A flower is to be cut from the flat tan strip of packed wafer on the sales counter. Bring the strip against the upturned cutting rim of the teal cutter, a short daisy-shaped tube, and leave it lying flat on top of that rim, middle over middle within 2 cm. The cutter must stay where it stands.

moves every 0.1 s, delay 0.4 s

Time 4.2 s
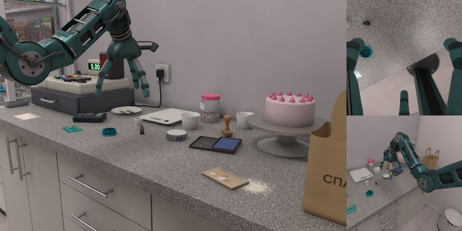C514 R467537476504600502478503402148t500416653i573542653m427542653e421513417

hold
R503500498501501498500t500502501i497498501m503498501
R507500494503502495500t500510503i488493504m512493504
R514501488506503492500t500503501i496498502m504498502
R521502483508505489500t500509502i488493503m512493503
R527502478509507488500t500496498i505503497m495503497
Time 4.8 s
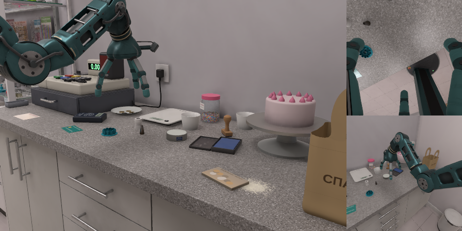C514 R467537476504600503478503403148t500416653i573542653m427542653e421513417

R533503474510508488500t500502500i497498500m503498500
R538503472510508489500t500494498i508505497m492505497
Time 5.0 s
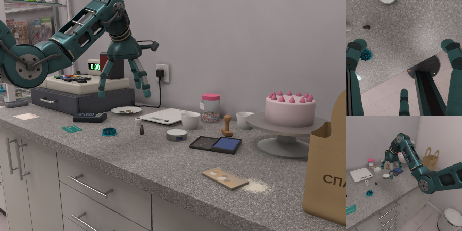C514 R469537475509599505476507403138t500421654i567538655m433538655e420514415

R541503471509509491500
R542504470508510494500
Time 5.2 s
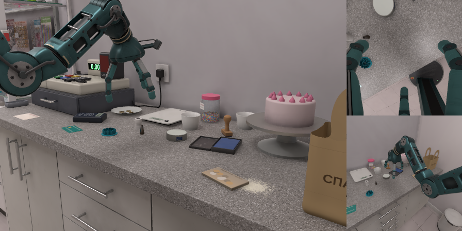C514 R475538471518598511473516405131t500424655i563536656m437536656e419517411

R542505469507509496500t500499499
R542504470506509498500
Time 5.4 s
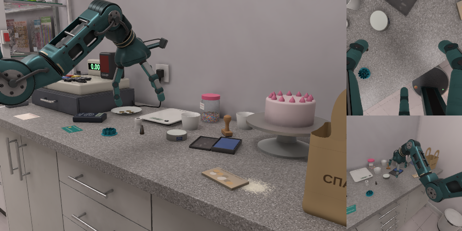C514 R483538465527595518469526408135t500422654i565538655m435538655e417521405

R543504470505510500500
R543505470504510502500
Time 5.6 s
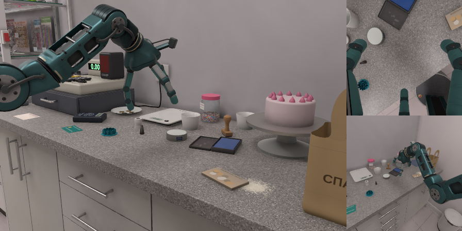C514 R492538459534592522464534413144t500419653i569540653m431540653e417523400

R543506470504510503500
R542508470504511504500
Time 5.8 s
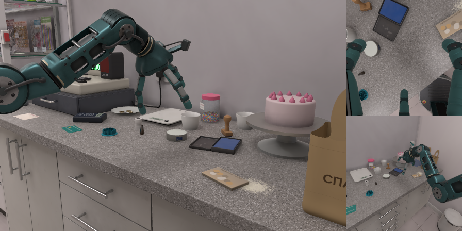C514 R502540452538590524459539417146t500419653i570541653m430541653e419523397

R542510470504512506500
R537511474504513506500
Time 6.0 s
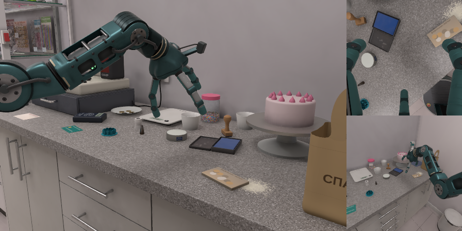C514 R511541445538589524453542422146t500419652i570541653m430541653e423521394

R530513479503513506500
R521513485502510506500
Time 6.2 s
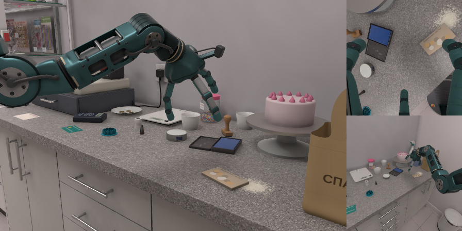C514 R521542439538589524446542428146t500419652i570541653m430541653e428519392

R513510492502507505500
R506506496501505503500
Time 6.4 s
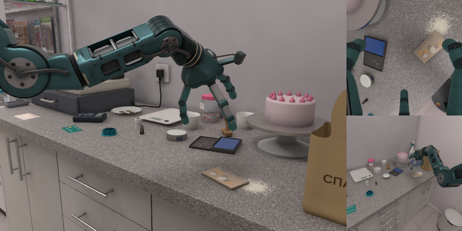C514 R530544432535591524437542434146t500419652i570541653m430541653e435514391

hold
hold
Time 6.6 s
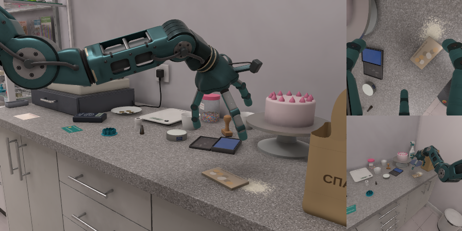C514 R536548428533592522429540442146t500419652i570541653m430541653e439510390

hold
hold
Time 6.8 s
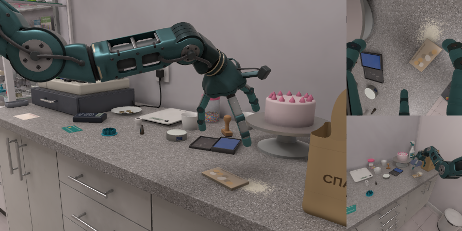C514 R538550426530593522425538446146t500419652i570541653m430541653e443507389

R500503500
R500510500e499510500
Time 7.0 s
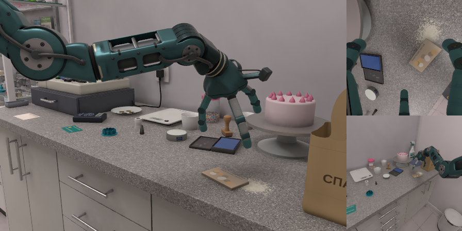C514 R538550426530593522424537446146t500419652i570541653m430541653e443506389

R500518500e499519500
R500523500e499523500
R500524500e500522500
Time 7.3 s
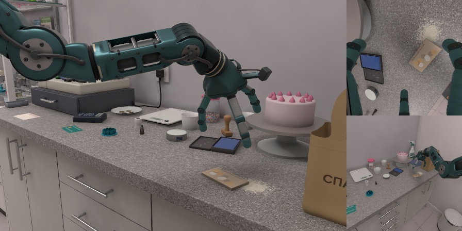C514 R538550426530593522424537446146t500419652i570541653m430541653e443507390

R500523500e500521500
R500518500e500520500
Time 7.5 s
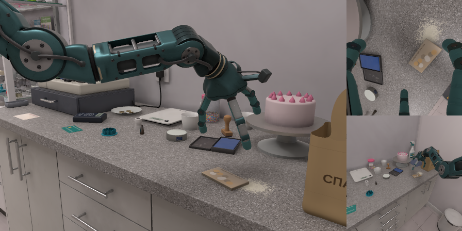C514 R538552426531593522424538446146t500419652i570541653m430541653e443508390

R500509500e500515500
R500502500
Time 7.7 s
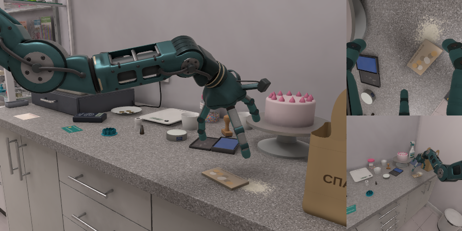C514 R538557426530593522424537446146t500419652i570541653m430541653e443513390

hold
hold
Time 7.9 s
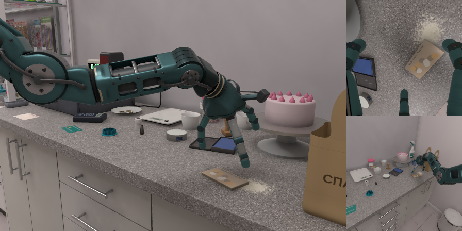C514 R538563426530593522424537446146t500419652i570541653m430541653e443518390

hold
R500502500t500501500
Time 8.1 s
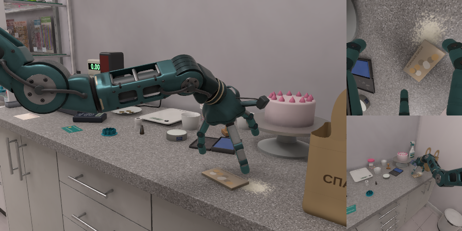C514 R538565426530593522424537446146t500419652i570541653m430541653e443522390

R501510499t500503501i498499501m502499501
R501518499t500507501i493496502m507496502
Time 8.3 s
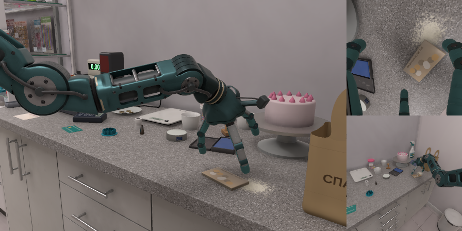C514 R538565426530593522425537446146t500419652i570541653m430541653e443522390

R501522499t500501500i499500500m501500500
R500522500t500505501i494497502m506497502
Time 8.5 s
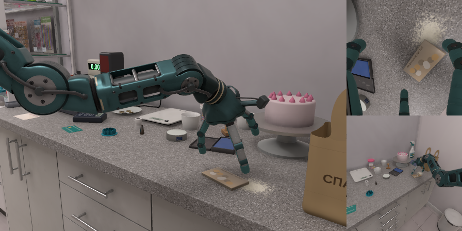C514 R538565426530593522425538446146t500419652i570541653m430541653e443522390

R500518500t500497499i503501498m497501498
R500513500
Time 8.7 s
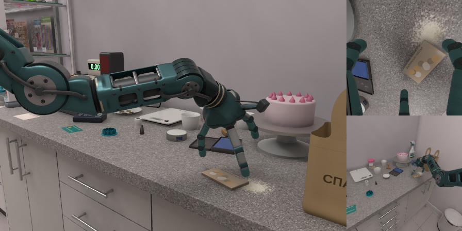C514 R538568426530593522424537446144t500420653i570540653m430540653e443521390

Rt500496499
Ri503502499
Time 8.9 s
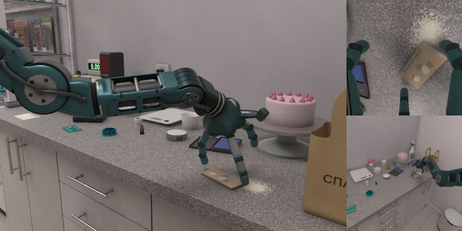C514 R538573426530593522424537446138t500423653i567539654m433539654e443521389

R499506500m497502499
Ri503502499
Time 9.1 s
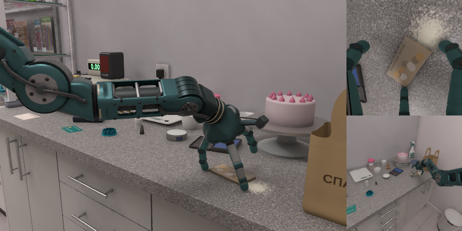C514 R539576426531593522425538446137t500423653i566538654m434538654e444521390

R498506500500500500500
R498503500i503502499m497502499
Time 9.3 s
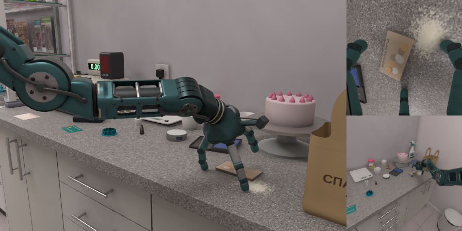C514 R539576426531593522425538446140t500421652i567539653m433539653e444520390

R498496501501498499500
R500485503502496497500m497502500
